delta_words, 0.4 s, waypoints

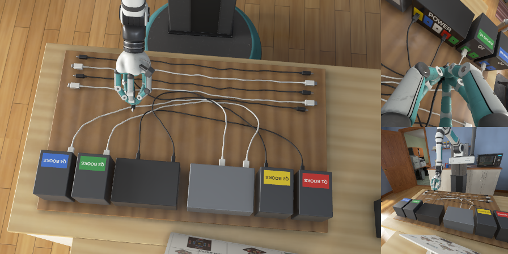R -164 1254 499, -7 70 -71, -92 23 31, 6, tips 0 -10 144, 9 -3 143, 5 7 143, -4 13 145, -12 -8 145. Base. Camera 1412, 0 95 31, 100 0 0

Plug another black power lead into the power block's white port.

R right 42 down 48 near 65 ccw 1 close 6t500509495i488504492m493490492r506482489l515511489 B500500500
